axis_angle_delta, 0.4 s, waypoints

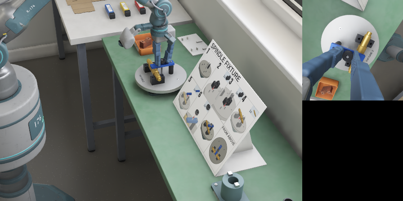R 588 300 113, 0 -1 -100, -86 -50 0, 25. Base. Camera 756 -1378 1235, -9 78 -62, 99 12 0

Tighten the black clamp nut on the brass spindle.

position: 0.0 1.2 0.0; rotation: 0.00 -0.01 -1.00 54.5; gripper: 0.0
base: 0.0 0.0 0.0
